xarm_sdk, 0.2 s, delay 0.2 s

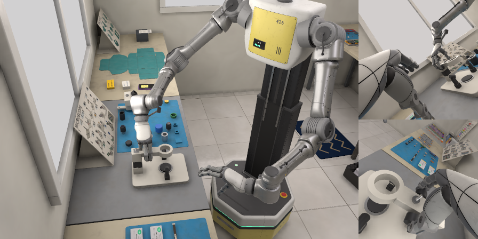R 718 -196 890, -1 1 -100, 60 80 0, 78, tips 11 4 134, 26 99 136, 8 99 135, -11 47 60. L 672 157 927, 30 -68 -67, -27 61 -74, 104, tips 9 10 133, 25 -112 135, 6 -113 135, -11 -113 131. Base. Camera 1396 696 1891, -57 -57 -59, -71 70 1
right.set_servo_cartesian([718.3, -196.1, 890.1, -179.9, -0.8, 143.3])
right.set_gripper_position(643)
right.move_thumb(11.0, 4.0, 133.8)
right.move_index(26.1, 98.6, 135.9)
right.move_middle(7.6, 98.6, 135.1)
right.move_ring(-10.7, 47.0, 60.1)
left.set_servo_cartesian([671.9, 157.0, 927.4, -131.9, 0.1, -156.0])
left.set_gripper_position(850)
left.move_thumb(8.8, 10.0, 133.1)
left.move_index(24.9, -112.4, 134.9)
left.move_middle(6.5, -112.6, 135.3)
left.move_ring(-11.4, -113.3, 131.3)
base.move(0.0, 0.0, 0.0)

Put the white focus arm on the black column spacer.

right.set_servo_cartesian([718.5, -196.5, 890.4, -179.9, -0.8, 143.3])
right.set_gripper_position(722)
right.move_thumb(10.1, -2.8, 133.6)
right.move_index(26.6, 105.0, 135.7)
right.move_middle(7.8, 105.1, 135.1)
right.move_ring(-10.6, 46.5, 61.7)
left.set_servo_cartesian([671.8, 157.0, 927.5, -131.9, 0.1, -156.0])
left.move_thumb(8.8, 9.9, 133.1)
left.move_middle(6.5, -112.5, 135.3)
base.move(0.0, -0.1, 0.0)
